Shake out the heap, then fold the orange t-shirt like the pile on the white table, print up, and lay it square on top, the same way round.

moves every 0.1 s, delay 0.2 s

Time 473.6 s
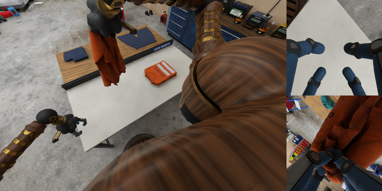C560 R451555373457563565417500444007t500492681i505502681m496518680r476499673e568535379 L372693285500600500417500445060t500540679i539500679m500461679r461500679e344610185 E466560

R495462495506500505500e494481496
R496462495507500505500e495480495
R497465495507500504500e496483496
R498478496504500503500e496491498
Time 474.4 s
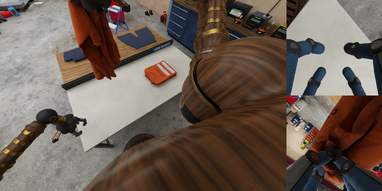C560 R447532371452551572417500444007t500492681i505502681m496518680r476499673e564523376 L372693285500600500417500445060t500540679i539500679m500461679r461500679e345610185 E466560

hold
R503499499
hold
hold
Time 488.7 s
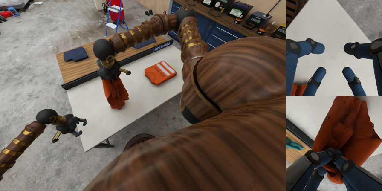C560 R446626355479593531417500444007t500492681i504503681m495518680r477499672e551555384 L372693285500600500417500445060t500540679i539500679m500461679r461500679e345610185 E466560

R492529513
R491530515501500501500
R491530516e496515499
R490529517501500501500
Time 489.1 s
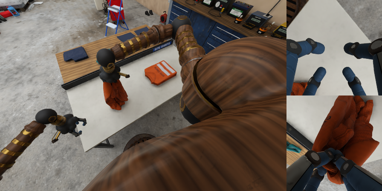C560 R441641362479592532417500445007t500492681i504503681m495518680r477499672e549567384 L372692285500600500417500445060t500540679i539500679m500461679r461500679e344609185 E466560

R489528518501500502500
R488528518
R488527519501500501500
R488527519
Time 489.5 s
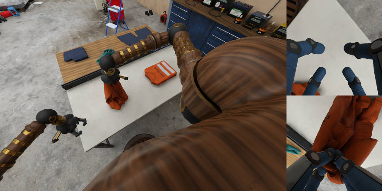C560 R436655370478592533417500445007t500492681i504503681m495518680r477499672e548574384 L373693285500600500417500445060t500540679i539500679m500461679r461500679e345610185 E466560

R488527519501500501500e491513498
R489527519501500501500
R488526519502500502500
R488526518
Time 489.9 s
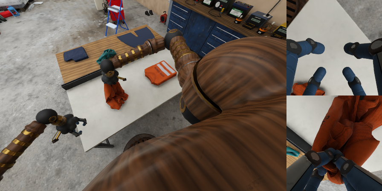C560 R430668379478591534417500445007t500492681i504503681m495518680r477499672e544580383 L373693285500600500417500445060t500540679i539500679m500461679r461500679e345610185 E466560

R489526518
R489526518501500501500
R489526518502500502500e487513496
R489526517
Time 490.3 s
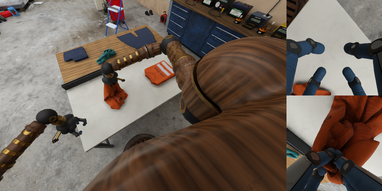C560 R424680387477591535417500445007t500492681i504503681m495518680r477499672e540588381 L373693284500600500417500445060t500540679i539500679m500461679r461500679e345610185 E466560

R489525517
R489525518501500501500
R489525518502500502500
R489525518502500502500
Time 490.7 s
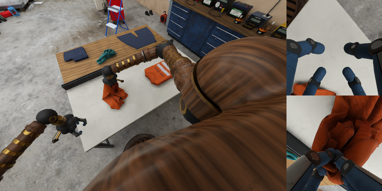C560 R419692395476590536417500445007t500492681i504503681m495518680r477499672e534594379 L373693284500600500417500445060t500540679i539500679m500461679r461500679e345610185 E466560

R490525518
R489525518502500501500e481512493
R489525518502500502500e480511493
R488523518e480514491
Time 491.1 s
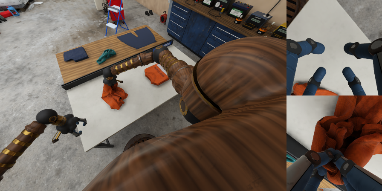C560 R414704404475589538417500445007t500492681i504503681m495518680r477499672e528600376 L373693284500600500417500445060t500540679i539500679m500461679r461500679e345610185 E466560

R488523518501500501500e479515489
R488524518502500501500e477515488
R488523518502500502500e476513488
R488523518e475514486
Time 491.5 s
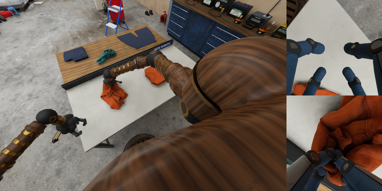C560 R408715412474588540417500444007t500492681i504503681m495518680r477499672e519606372 L373693284500600500417500445060t500540679i539500679m500461679r461500679e345610185 E466560

R489520518502500502500e475514485
R494512510
hold
hold
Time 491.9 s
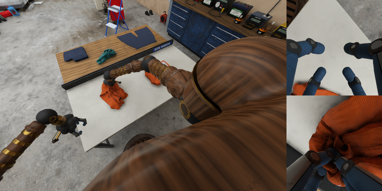C560 R404724419472587541417500444007t500492681i504503681m495518680r477499672e511610367 L373693284500600500417500445060t500540679i539500679m500461679r461500679e345610185 E466560

R502498499500501500500
hold
hold
hold
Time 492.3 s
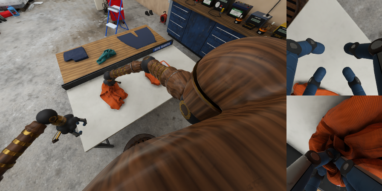C560 R403724419473587542417500445007t500492681i504503681m495518680r477499672e511610367 L373693284500600500417500445060t500540679i539500679m500461679r461500679e345610185 E466560

hold
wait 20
Rt500529478i456497466m505457468r522501487
Rt500507492i482497486m505480485r509501497
Rt500482498i517497497m505508497r492501505
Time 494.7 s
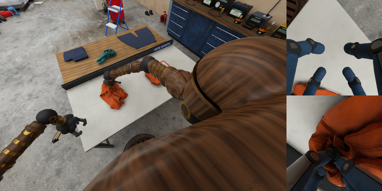C560 R403724419473587542416500445007t500492681i504503681m495518680r477499672e511610367 L373693284500600500417500445060t500540679i539500679m500461679r461500679e345610185 E466560

Rt500479498i531498499m504519499r486502507
Rt500474500i535499499m503522501r485502506
Rt500481499i525500499m501518501r489501503
Rt500493500i510500499m500506500r497500500
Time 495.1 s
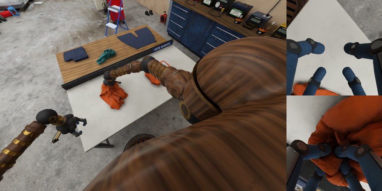C560 R403724419473587542416500445044t500469679i529500679m500532678r465500679e511610367 L373693284500600500417500445060t500540679i539500679m500461679r461500679e345610185 E466560

Rm499500500r501500499
Rt500504499i495500499m499495498r508500497
Rt500510496i485500495m500485494r517500493
Rt500516493i477500490m500477490r524500489
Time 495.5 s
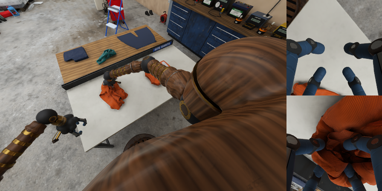C560 R403724419473587542416500445056t500462678i537500678m500537678r463500678e511610367 L373693284500600500417500445060t500540679i539500679m500461679r461500679e345610185 E466560

Rt500512495i482500492m500482493r518500492
Rt500504499i494500498m500494498r507500498
Rt500498503i503500504m499503503r498500503
R502496499t500496503i507500505m499506504r495501504 Lt500495500i495500500m500505500r505500500
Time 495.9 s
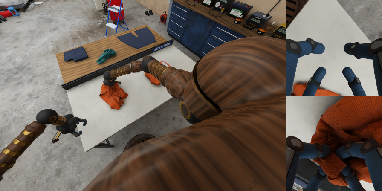C560 R403724419473587542416500445024t500476673i517500670m501520671r482499671e511610367 L373693284500600500417500445060t500540679i539500679m500461679r461500679e345610185 E466560

R504491498499500499500t500496503i507500504m499506504r494501504 L502498501t500492497i490500496m500510496r510500496
R508482495497500499500i505500503m499505503r495501503 L502497504t500498500i499500500m500501500r501500500
R512472493497500499500t500498501i504500502m500504502r496500502 L502496507t500496498i495500498m500505498r505500498
R514465492498500498500t500498501i503500502m500503502r497500502 L503494509t500488496i484500494m500516494r516500494
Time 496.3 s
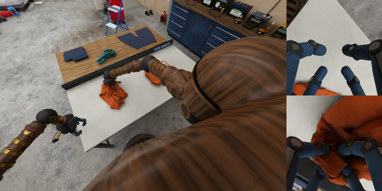C560 R404721418473587541417500445035t500472676i524500675m500526675r476500675e512610368 L373692285500600500417500445047t500534678i533500677m500467677r467500677e345610185 E466560

R516462490497500498500i503500501e517476515 L503493512t500499500i499500500m500501500r501500500
R517461489497500498500t500498501i503500501m500502501r498500501 L502492515501500501500t500495499i493500498m500507498r507500498
R518463489497500498500i502500501 L502491517t500508504i510500505m500490505r490500505
R519467490496500498500t500499501i502500501m499502500r499500500 L503490519t500506502
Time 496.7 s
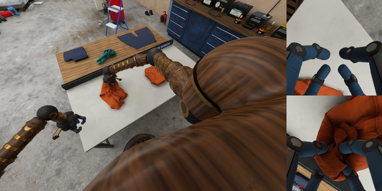C560 R410706414475589538417500445041t500469677i528500677m501530678r472500678e521601374 L373690290500600500417500445036t500529676i527500675m500473675r473500675e344610189 E466560

R520470492494500496500t500498501i503500501m499502501r497500501 L504489521i508500503m500492503r492500503
R521472493493500495500t500497501i504500501m499503501r495500501e510478508 L504488524
R522473494493500495500i505500501m500503501r495500501 L503487526
R525474495493500495500 L503485528
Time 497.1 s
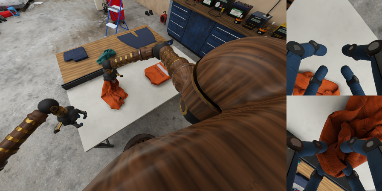C560 R418693410479592532417500445045t500467679i531500678m500532679r470500678e530593379 L374686299500600500417500445049t500535679i534500679m500466679r466500679e343609198 E466560

R528475495492500495500i502500500 L504484530
R531475496492500495500m500501500 L505484532
R533475496492500495500 L505483534
R534476497493500495500e520483503 L504482536
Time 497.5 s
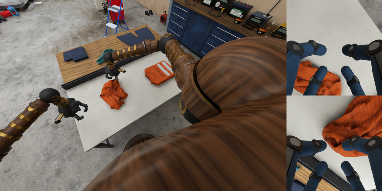C560 R431681407486597521417500445049t500466679i535500679m500534679r466500679e541582382 L375679313500600500417500445050t500535679i535500679m500465679r465500679e342607214 E466560

R535476498493500495500e521484502 L504482537
R538477498492500495500e523486501 L504481538
R540478498492500495500e524487500 L504480539
R541479499493500495500e522485500 L504479541
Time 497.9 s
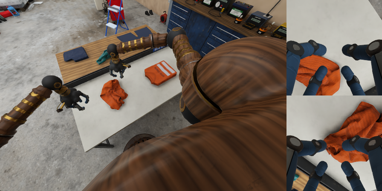C560 R446671405493599511417500445050t500465679i535500679m500535679r466500679e552575383 L377671330500600500417500445050t500535679i535500679m500465679r465500679e343602231 E466560

R542479499493500495500 L505479542e509484544
R533484498494500496500 L504483533e508485535
R517491499 L502491515
L500498501
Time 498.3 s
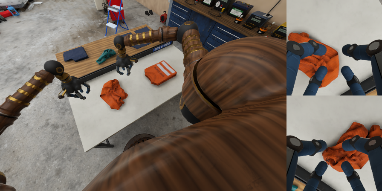C560 R462663405499600501417500445050t500465679i535500679m500535679r466500679e563569381 L378663347500600500417500445050t500535679i535500679m500465679r465500679e345595248 E466560

R499499498499500499500
hold
hold
hold
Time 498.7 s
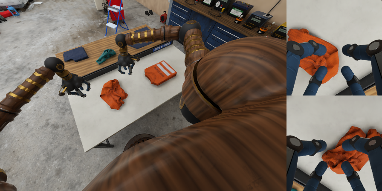C560 R464663405500600500417500444050t500465679i535500679m500535679r466500679e564569382 L378662348500600500417500445050t500535679i535500679m500465679r465500679e346595248 E466560

L501500499
R501503499e496507500 L501503499e502505503
R500509499e496514500 L500509498e502511503
R500516498e496519501 L500517498e502517503
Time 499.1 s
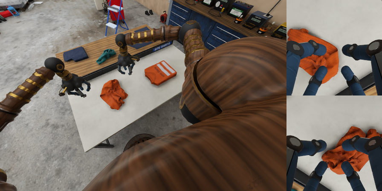C560 R464663405500600500417500444050t500465679i535500679m500535679r466500679e563569382 L378663348500600500417500445050t500535679i535500679m500465679r465500679e346595248 E466560

R500522498e495523501 L499523499e502521503
R500523499e495524501 L500523499e502522503
R500520499e496523501 L500519499e501520503
R500519498e496522501 L501519498e501521503
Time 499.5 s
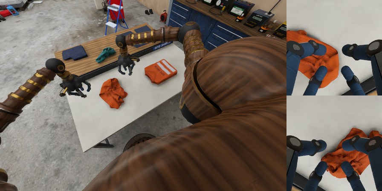C560 R464665405500600499417500445050t500465679i535500679m500535679r466500679e563570382 L378664348500600500417500445050t500535679i535500679m500465679r465500679e346596248 E466560

R500520498e496524501 L501521498e502522503
R500519499e496523500 L500520499e502521503
R500518499e496521501 L500518499e502519504
R500518499e496520501 L500518499e501519503
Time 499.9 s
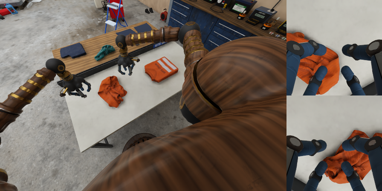C560 R463665405500600500417500445050t500465679i535500679m500535679r466500679e563570382 L378664348500600500417500445050t500535679i535500679m500465679r465500679e346596248 E466560

R500519499e496522501 L500519498e501521503
R501518498e496522501 L500519498e501521503
R501514498e497520501 L500515499e501519504
R500508499e497513501 L500507499e501511504
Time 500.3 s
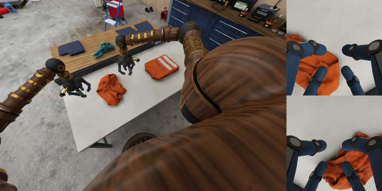C560 R463664405500600500417500445050t500465679i535500679m500535679r466500679e563569382 L378664348500600500417500445050t500535679i535500679m500465679r465500679e346595248 E466560

R500502499
hold
hold
hold
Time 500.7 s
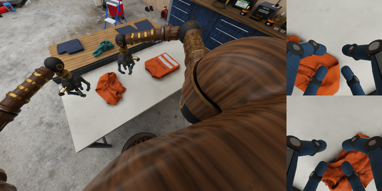C560 R464663405500600500417500445050t500465679i535500679m500535679r466500679e563569382 L378662348500600500417500445050t500535679i535500679m500465679r465500679e345595248 E466560

hold
R491511484t500502499i498500499m500498499r503500499
R483522469t500506498i492500497m500491497r509500497
R480526464t500502499i499500499m500498499r503500499
R481524466t500505498i493500498m500492497r508500497e478514501
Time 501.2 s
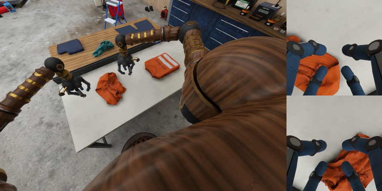C560 R461666400500600499417499445048t500467679i534500678m500534679r467500679e560573382 L378662348500600500417500445050t500535679i535500679m500465679r465500679e345595248 E466560

R483524468t500498501i502500502m500502501r497500501e480515500
R485522472t500501500i499500500m500498500r502500500e481517499
R487522475t500497502i503500502m500504502r495500502e481516499 L501500499
R490520480501500500500e484516498
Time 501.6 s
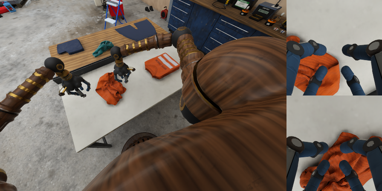C560 R453677387500600500417500445040t500469678i530500678m500529677r472500677e553579382 L378662348500600500417500445050t500535679i535500679m500465679r465500679e346595248 E466560

R492518484e487514498
R494518489
R496517493
R498516496
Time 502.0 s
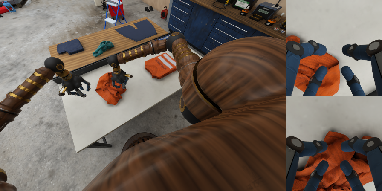C560 R449685379500600500417500445044t500468679i532500679m500531678r469500679e548583382 L378662348500600500417500445050t500535679i535500679m500465679r465500679e346595248 E466560

R499517497
R499517497
R499516497
R499514498
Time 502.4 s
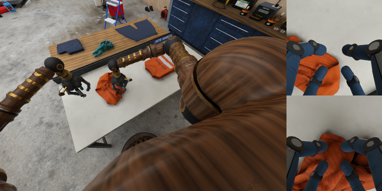C560 R447694377500600500417500445044t500468679i532500679m500532678r468500679e546589380 L378662348500600500417500445050t500535679i535500679m500465679r465500679e346595248 E466560

R499512498
R500511498e494505498
R500508498
R500504499
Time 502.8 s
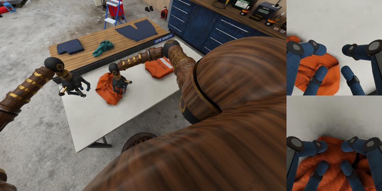C560 R447700377500600500417500445044t500468679i532500679m500532678r468500679e544593379 L378662348500600500417500445050t500535679i535500679m500465679r465500679e346595248 E466560

hold
Rm500501501
Rt500506500i495500500m500496501r504500501
hold
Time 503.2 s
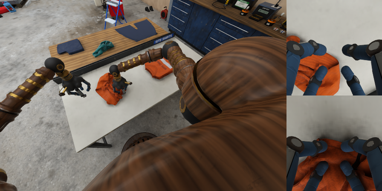C560 R446702377500600501417500444044t500468679i532500679m500531678r468500678e544593379 L378663348500600500417500445050t500535679i535500679m500465679r465500679e346595248 E466560

Rt500506500i495500500m500495500r505500500
Rt500506500i495500500m500495500r506500500
Rt500506500i495500500m500495500r506500500
Rt500506500i494500500m500495500r505500500
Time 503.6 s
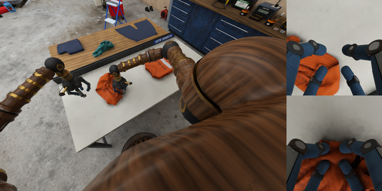C560 R446702377500600501417500444031t500475679i526500679m500526679r474500679e544593379 L378663348500600500417500445050t500535679i535500679m500465679r465500679e346595248 E466560

Rt500506500i494500500m500495500r506500500
Rt500506500i494500500m500495500r506500500
Rt500506500i494500500m500495500r506500500
Rt500506499i494500499m500494499r506500499
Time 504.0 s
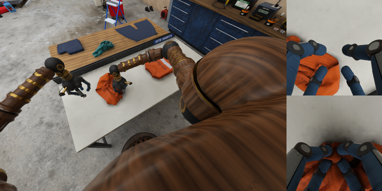C560 R446702377500600501417500445020t500482679i520500679m500521679r479500679e544593379 L378663348500600500417500445050t500535679i535500679m500465679r465500679e346595248 E466560

R502501499t500507499i493500499m499494499r507500499
Rt500506499i494500499m499494499r507500499
Ri494500499r501500499
Rt500502498i493500498m500493499
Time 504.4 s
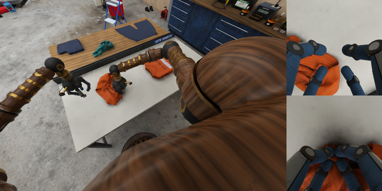C560 R446702377500600501417500445009t500487680i515500680m500516680r483501680e544593379 L378663348500600500417500445050t500535679i535500679m500465679r465500679e346595248 E466560

Rt500504498i496500498m500497499r504499498
Rt500515492i481499488m500482489r521499489
Rt500526484i466500475m500467476r535499477
Rt500533476i456499463m500457465r545499465
hold
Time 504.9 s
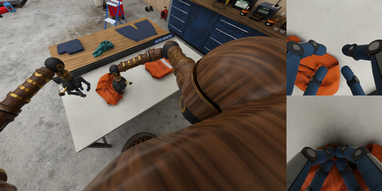C560 R446702377500600501417500445005t500490679i512501679m500514679r485502679e544593379 L378663348500600500417500445050t500535679i535500679m500465679r465500679e346595248 E466560

Rr543498465
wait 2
R502492500 L507502508i499500500m500501500r501500500
R504483501 L514505518t500495498i492500497m500508497r508500497
R505479503 L518507521t500498500i498500500m500502500r502500500
R506480504 L518506521t500496499i494500498m500506498r506500498
